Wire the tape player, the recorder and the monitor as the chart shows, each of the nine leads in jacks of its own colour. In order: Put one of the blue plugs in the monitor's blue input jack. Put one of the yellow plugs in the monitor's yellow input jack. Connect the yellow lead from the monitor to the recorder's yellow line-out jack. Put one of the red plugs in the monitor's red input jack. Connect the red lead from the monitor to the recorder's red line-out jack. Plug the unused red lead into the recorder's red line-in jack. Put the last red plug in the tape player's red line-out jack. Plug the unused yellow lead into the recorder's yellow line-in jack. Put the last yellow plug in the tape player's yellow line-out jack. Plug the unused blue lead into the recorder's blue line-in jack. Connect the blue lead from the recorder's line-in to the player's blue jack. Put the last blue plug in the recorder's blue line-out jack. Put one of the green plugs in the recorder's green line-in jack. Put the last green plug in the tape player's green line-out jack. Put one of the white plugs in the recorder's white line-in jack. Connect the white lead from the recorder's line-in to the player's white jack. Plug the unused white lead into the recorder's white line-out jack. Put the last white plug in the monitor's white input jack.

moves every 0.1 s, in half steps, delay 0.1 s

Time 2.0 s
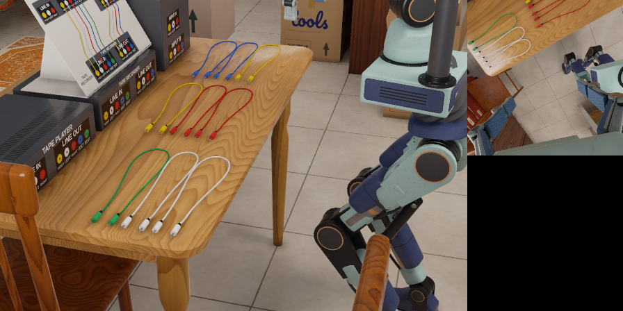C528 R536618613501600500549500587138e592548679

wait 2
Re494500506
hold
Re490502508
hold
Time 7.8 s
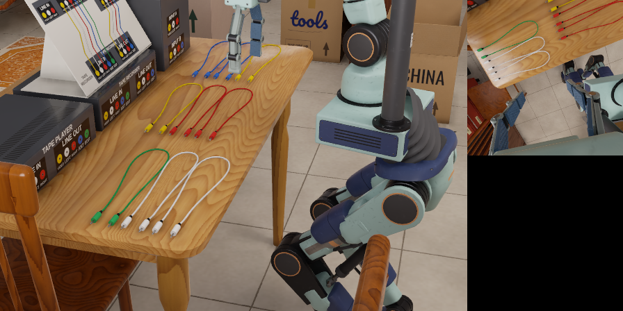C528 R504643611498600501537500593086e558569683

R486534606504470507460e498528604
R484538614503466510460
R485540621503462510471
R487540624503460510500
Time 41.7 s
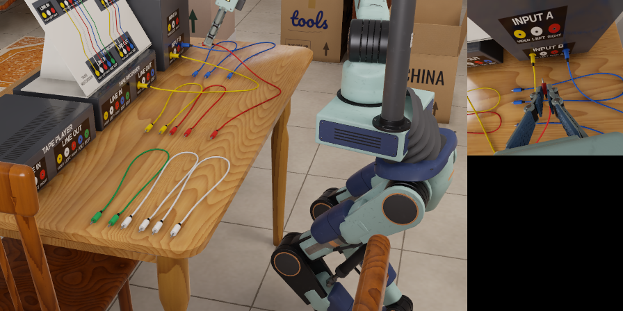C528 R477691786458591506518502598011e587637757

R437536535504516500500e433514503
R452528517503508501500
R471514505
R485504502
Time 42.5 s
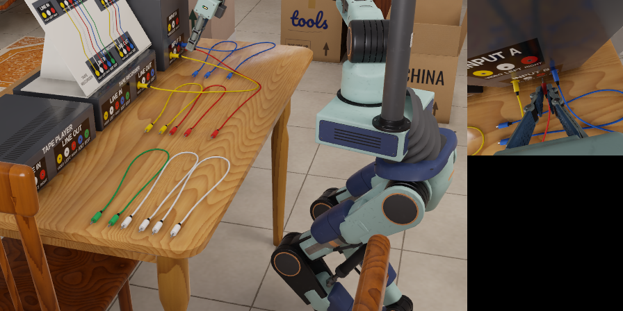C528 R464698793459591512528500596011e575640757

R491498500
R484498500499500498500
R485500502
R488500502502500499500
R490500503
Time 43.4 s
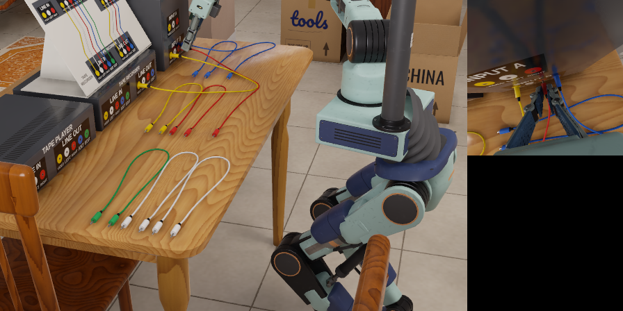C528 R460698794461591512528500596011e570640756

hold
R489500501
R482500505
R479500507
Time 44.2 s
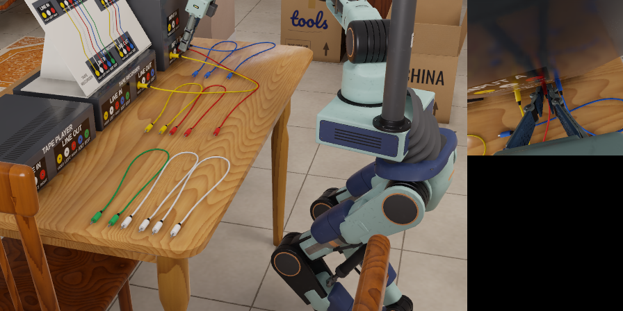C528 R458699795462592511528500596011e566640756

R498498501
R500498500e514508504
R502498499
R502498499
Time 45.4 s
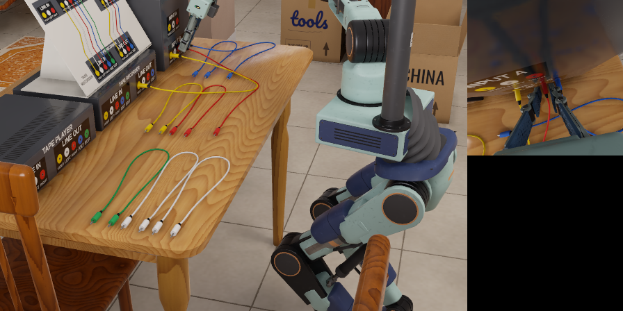C528 R459698794460591512528500596021e570640756

R538460461500494500500
R541462427498484501500e564482501
R539474398500474500500e564492501
R532488384500466500500
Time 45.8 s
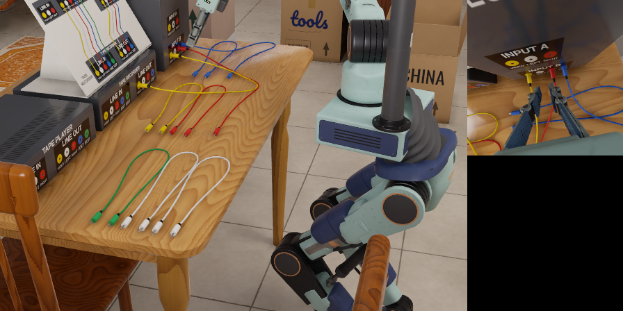C528 R468691780458591508518499598021e582636756

R523496377497460499500
R521502378497458499500e523508501
R520502376497454499500e517514502
R521502374499450498500e508516502
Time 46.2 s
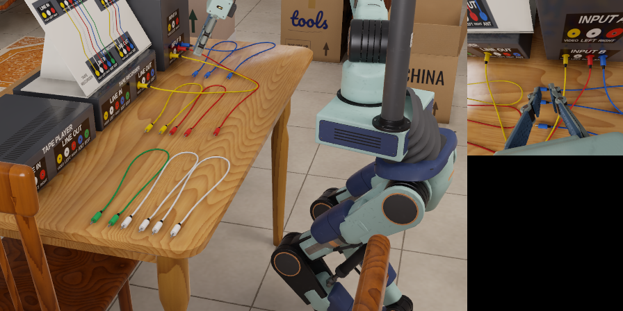C528 R473690754458591496488499599021e589636756

R519500375499448498500e499516503
R519500377497448499500e493518504
R519500377497446499500e484516504
R519502375497446499500e472516504
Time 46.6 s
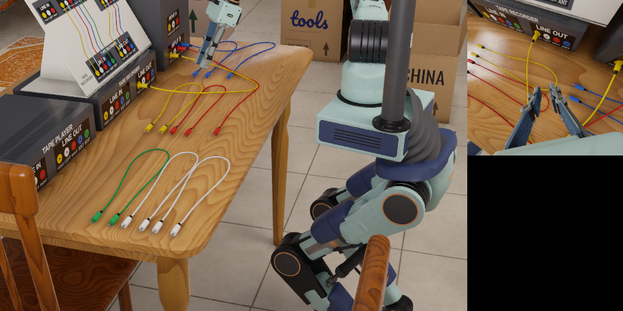C528 R478690727463591481451499587021e589639757

R517502374497446499500e461514504
R516502377499448498500e454510503
R516500372499448498500e444508502
R517500374497452499500e437508498
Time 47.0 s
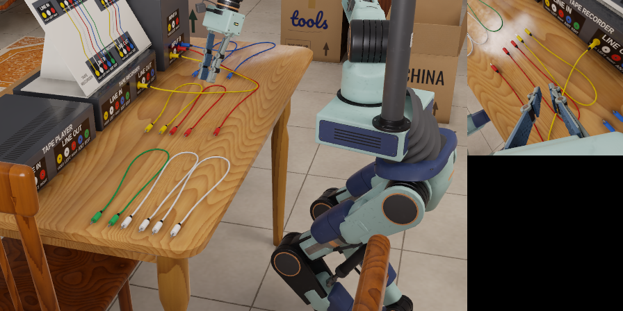C528 R481690700473591468422499562021e579640757

R517502374497454499500e431506495
R517502374497458499500e423504490
R517508383500464500500e424504487
R518516392500468500500
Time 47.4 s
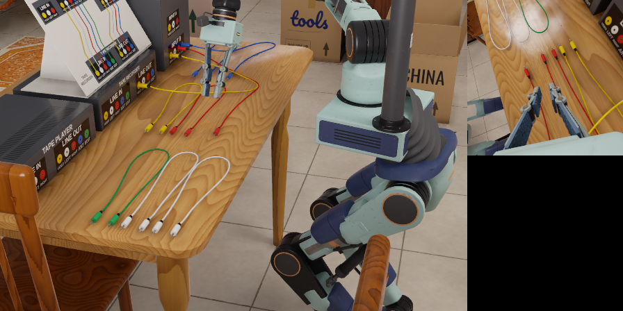C528 R485691677484591461408500538021e567641756

R514522410498476501500
R509524438497486499500
R507522467
R501516486
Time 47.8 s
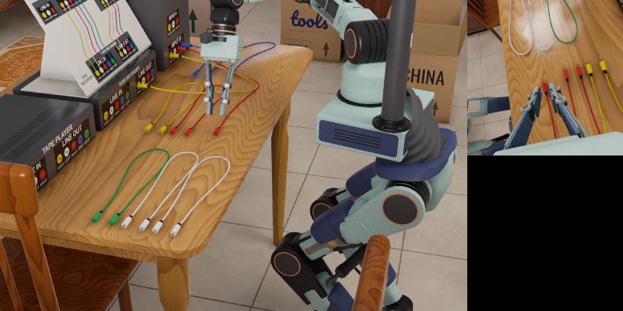C528 R488696659490591459403500524021e553641752

R501506497498500501500
R500502500
hold
hold
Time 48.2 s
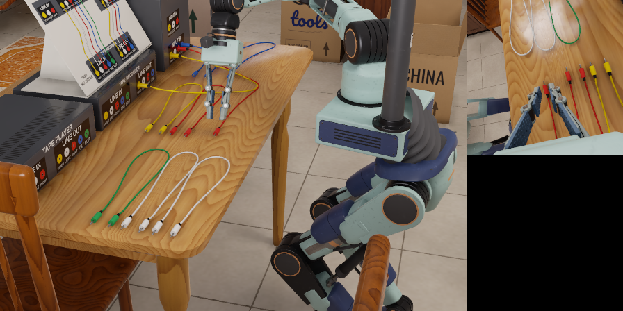C528 R488697659490591459403500524021e553642752

R502518503500498500500e502518503
R503534505500496500500
R505538504
R501532502
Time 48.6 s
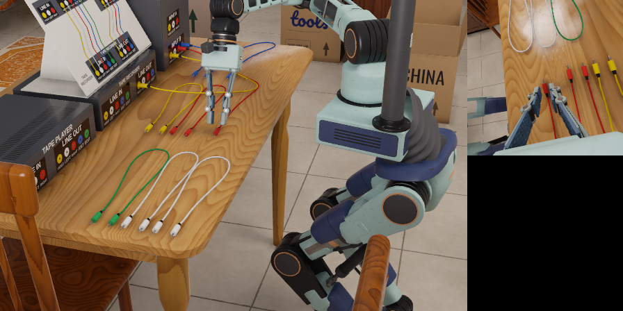C528 R488702659491590458402500522021e553645753

R500524500
R500518500
hold
R500508500502500499500
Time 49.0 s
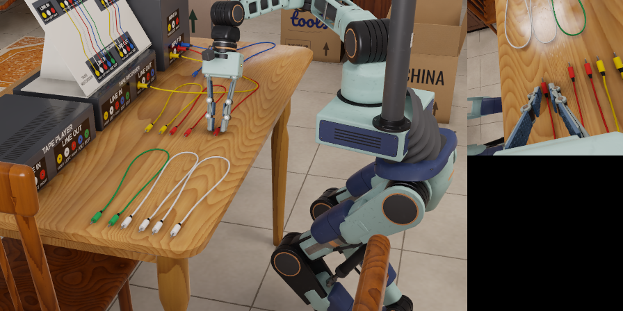C528 R488705659491590458402500522021e554647753

R500508500502500499490
R500508500502500499490
R501508502500500500490
R498508501500500500491
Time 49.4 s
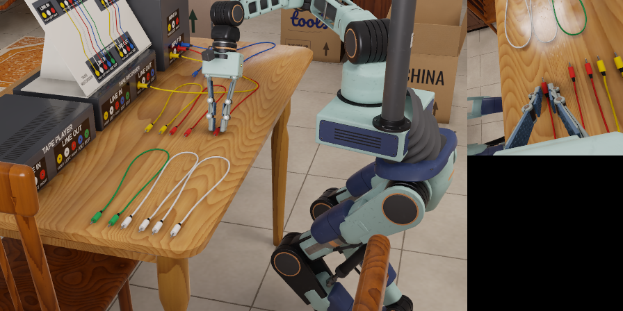C528 R489706659491590458402500522012e554646753

R498508501500500500494
R498508501502500499494
R498506501502500499494
hold
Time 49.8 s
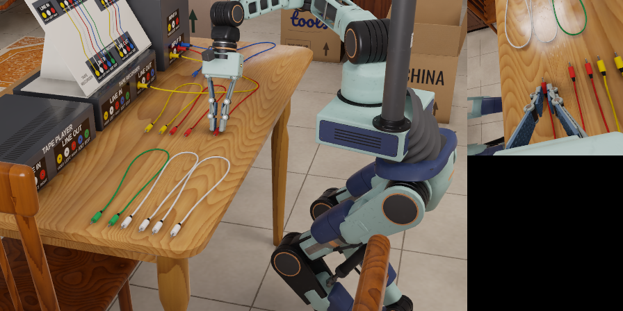C528 R489706659491591459402500522011e553646753

hold
hold
R499480503500504500500e502494499
R498450508500510500500e509478500
R492422527500524500500e530456504
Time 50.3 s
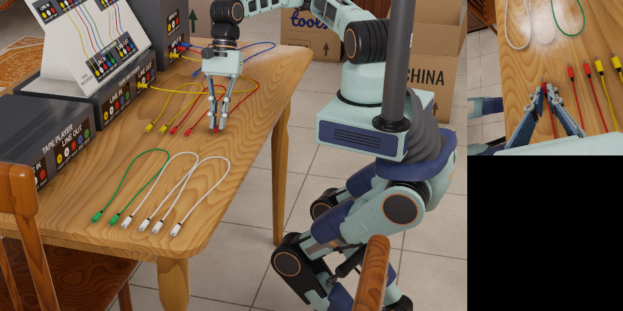C528 R488701660490591459403500525011e554644753

R484416553500538500500e550448507
R475438583500550500500e569462512
R464470605500560500500e576474513
R461492615498566501500e570480507
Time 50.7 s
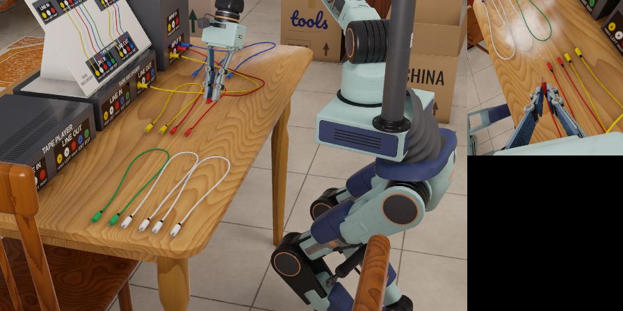C528 R483688677476591465418500557011e567636755

R461500615500568500500e560472501
R461502611501568502500e545468495
R458502610503570501500e530464492
R458502610502570499500
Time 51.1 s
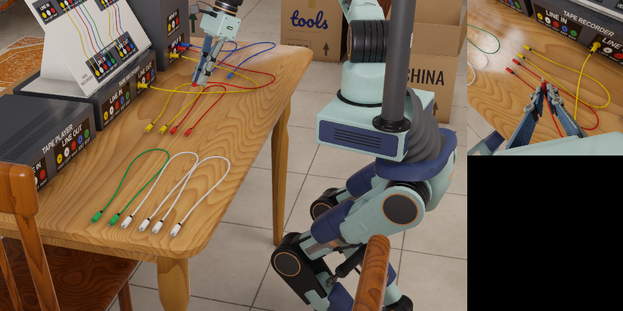C528 R474688701462591481456500590011e578630755

R454504610500570500500
R446512604501566502500e480470488
R433522594501564502500e455480489
R424532572503554501500e431490488
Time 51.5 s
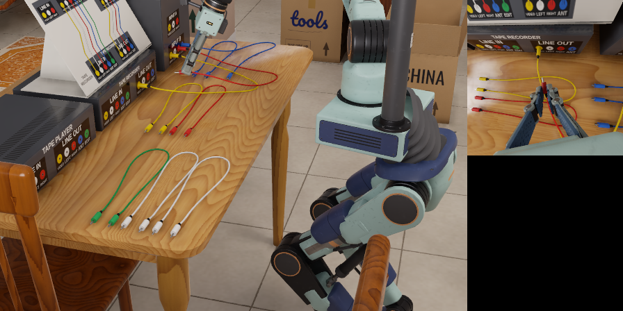C528 R464690721458591499500501600011e577624753

R422538553503542501500e422498486
R436534529503526501500e435508490
R453526515503514501500
R473516506501506502500
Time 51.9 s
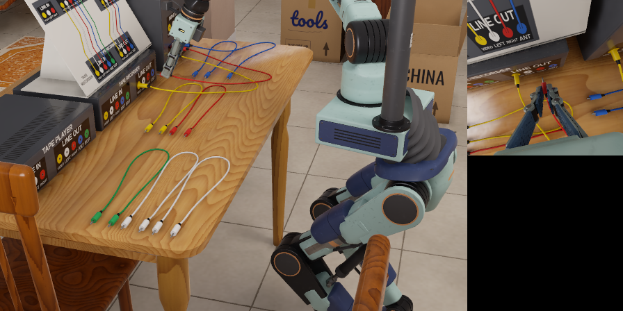C528 R449698732460591511528500596011e559625750

R487506501
R495500498
hold
hold
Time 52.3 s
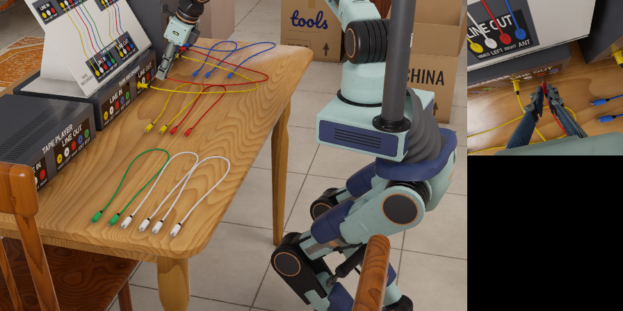C528 R447698732460591512528500596011e558625750

R500500500
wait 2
R494502501500498500500
R489502504500496500500
R489502504
R490500503
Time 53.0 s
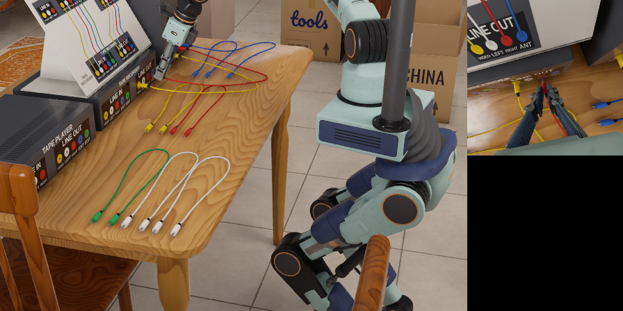C528 R445699732459591511526500596011e557626750

R489500501
R489500501
R492500502
hold
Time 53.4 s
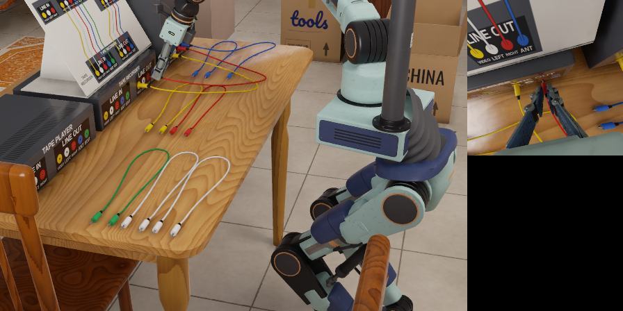C528 R444699733460591511527500596011e555626749

hold
R489500504
R481500506
R479500507
R476500506501500502500
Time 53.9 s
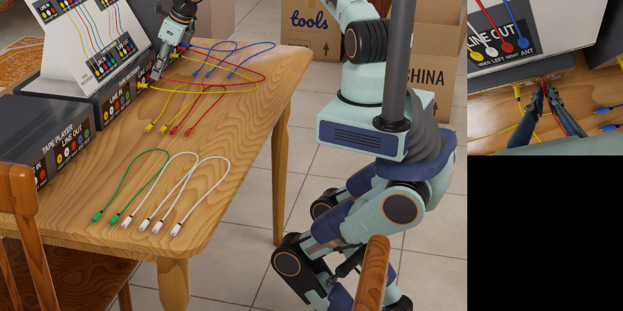C528 R442699733461591510526500596011e553626749

Re488512500
hold
R493500504
R498500501
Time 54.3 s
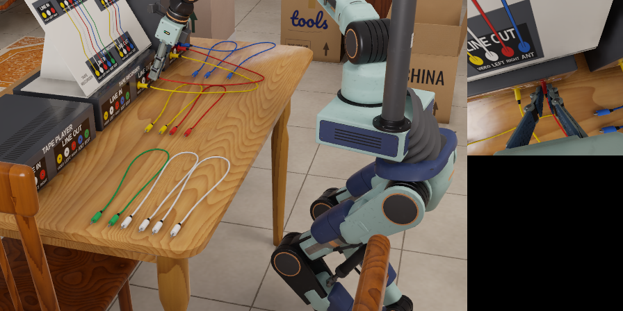C528 R441699733461592511527500596011e552628749

R503500501
R504498500
R504498500
hold
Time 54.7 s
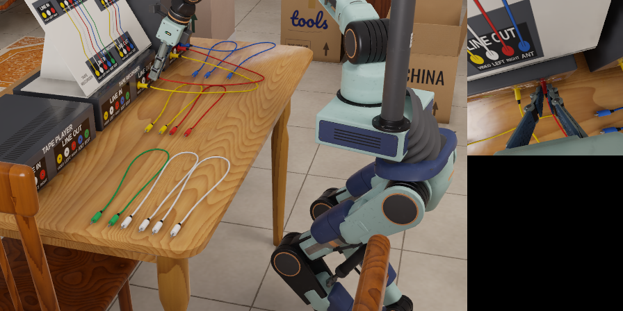C528 R441699733459591511526500596011e554627749

hold
R504498500500500500510
hold
hold
hold
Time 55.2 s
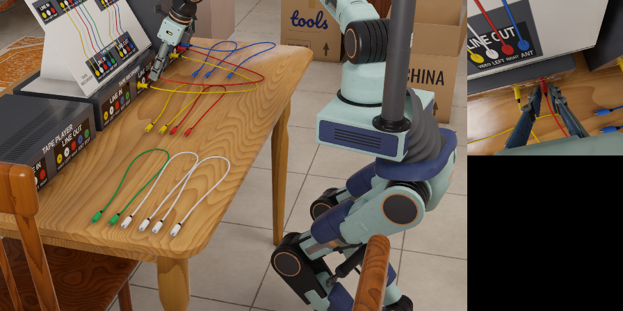C528 R442699733459591511526500596021e554627749

R509492495
R523476487
R534464467500492500500
R538462437500476500500e530480501
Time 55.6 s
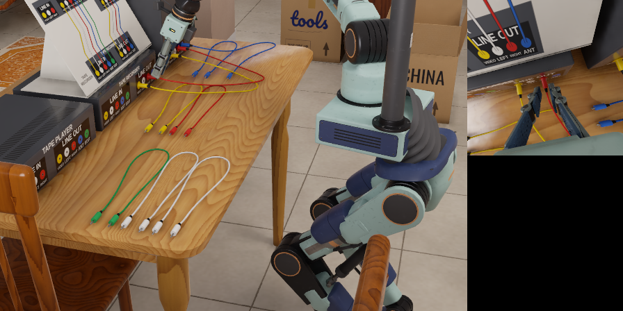C528 R445695731459591511526500597021e556625749

R537472418502460499500e524496505
R530484406499446498500e514514508
R521496406499438498500e500526509
R515500407499434498500e489534509
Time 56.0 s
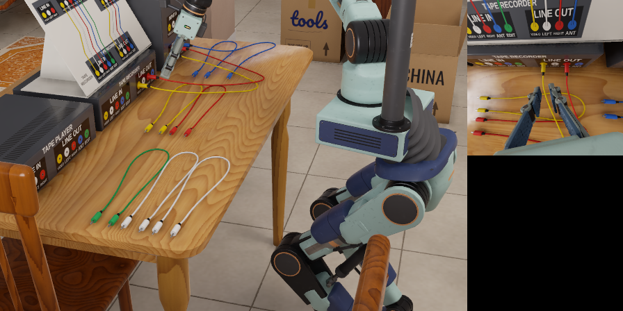C528 R453690711458591495488499599021e562625751

R513502413499434498500e479538507
R512502415499434498500e472538504
R511502416498436501500e466538501
R509502417500438500500e456536495
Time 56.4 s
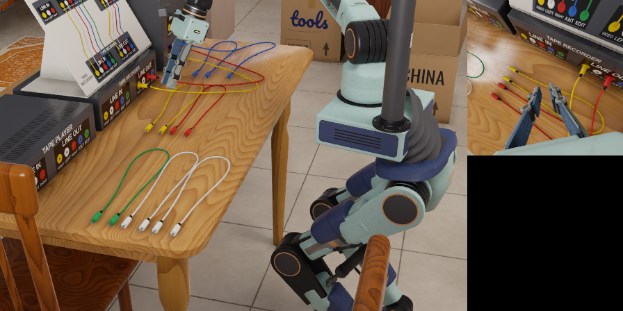C528 R456690692465591476442499582021e556632752

R509502413499436498500e446534489
R512506406499434498500e440530483
R513510408500440500500e436524476
R512518411500448500500e441526476
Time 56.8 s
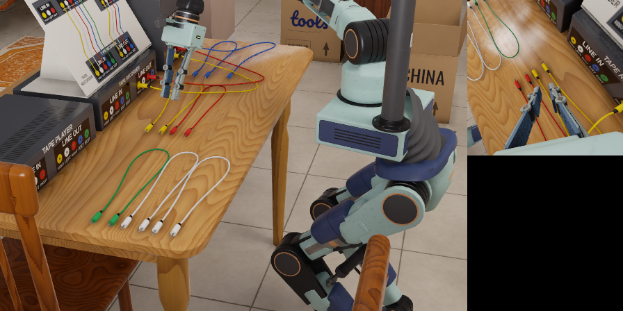C528 R458691673480591463412500547021e543639748

R509522426500462500500e452524479
R509524447497478499500
R507520471498490501500
R503514489500498500500
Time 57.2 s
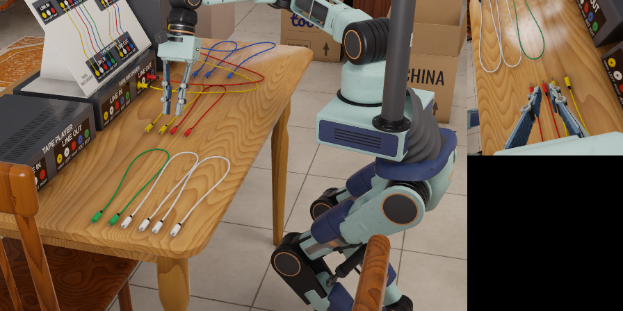C528 R460696661488591460404500528021e536643744

hold
R498504501
hold
hold
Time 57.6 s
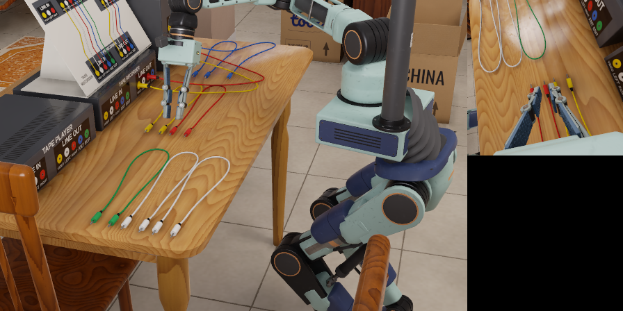C528 R460697661488591460404500529021e535643744

hold
R504516503
R506532503500498500500
R505536504
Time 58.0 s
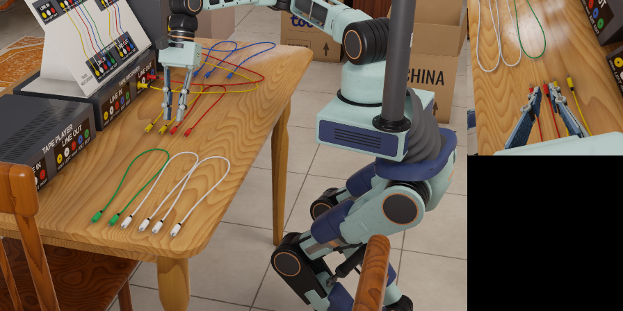C528 R461701661488591460404500528021e536644745

R501530502
R500524500
R500518500e497514499
R500510500
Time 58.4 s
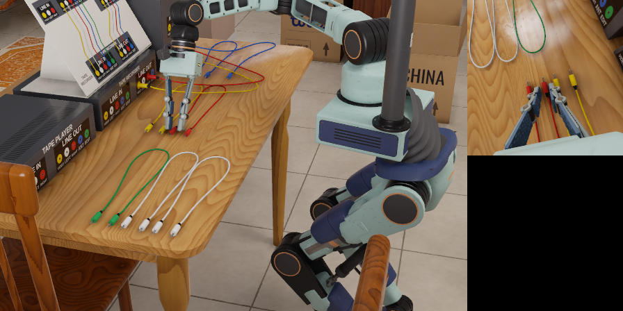C528 R461705661488591460404500528021e536646745

hold
R500508500500500500490
R500508500500500500490
R500508500500500500490
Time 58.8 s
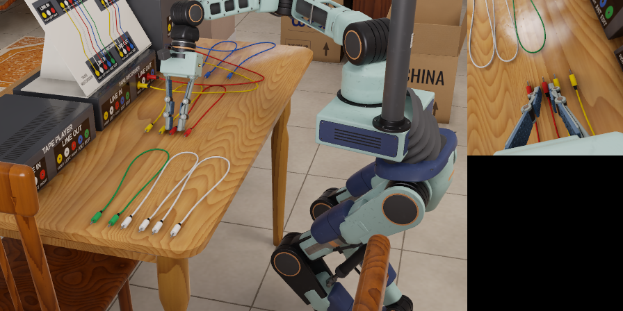C528 R461706661488590459404500528012e536648745

R498506501500500500488
hold
hold
hold
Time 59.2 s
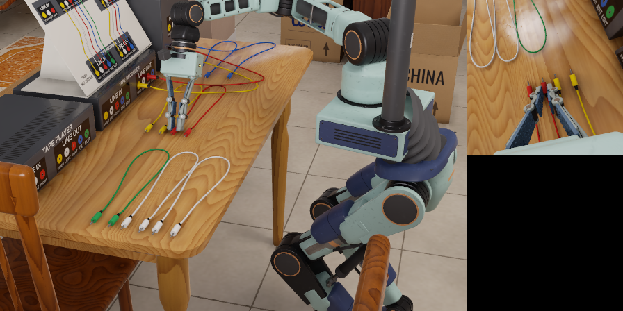C528 R461706661488590459404500527011e537648745

hold
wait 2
R497482502502506499500
R496456505502514499500
R494438510500534500500e519456505
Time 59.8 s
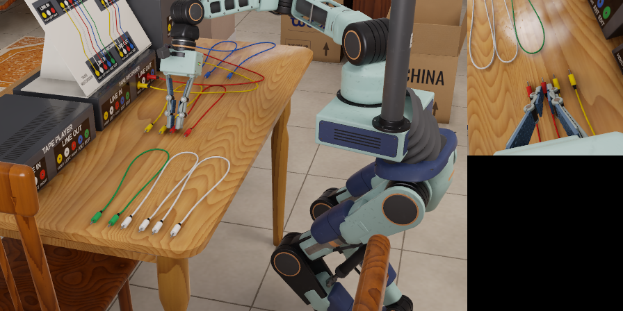C528 R461701662487591460405500532011e537644745

R487440518498552501500e529446507
R479456528498564501500e530444504
R472474536500568500500e525446500
R469490538500568500500e515450494
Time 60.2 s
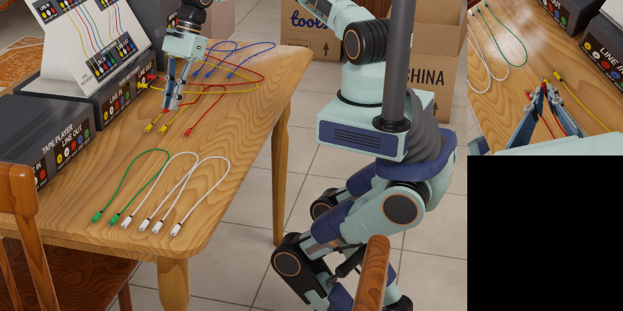C528 R456692668471591470429500570011e543632746

R467500535500568500500e504450486
R463506532501568502500e492450477
R460508527501568502500e479454470
R456512524498570501500e465460462
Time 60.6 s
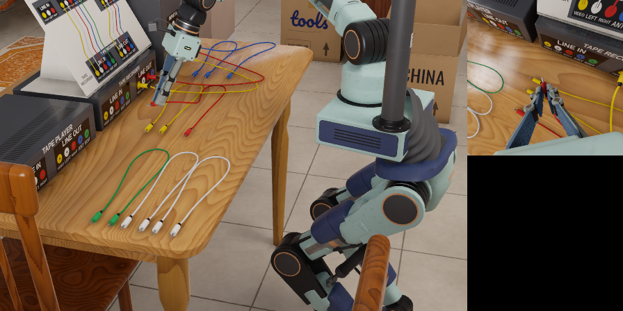C528 R449693675460591488472500596011e541622742

R452514520498568501500e452470456
R448516518501562502500e445478451
R449518515501554502500e443490452
R456518511500538500500e454502464
